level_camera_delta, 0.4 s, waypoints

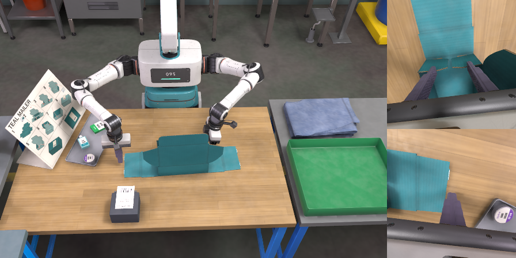R -324 1455 1117, 1 100 0, -100 1 -10, 0. L 96 1404 1146, -16 99 -2, 12 0 -99, 78. Base. Camera 1491, 2 74 67, 100 -2 0

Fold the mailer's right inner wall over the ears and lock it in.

R501524492500500500501 L503522506501502497501 B500500500
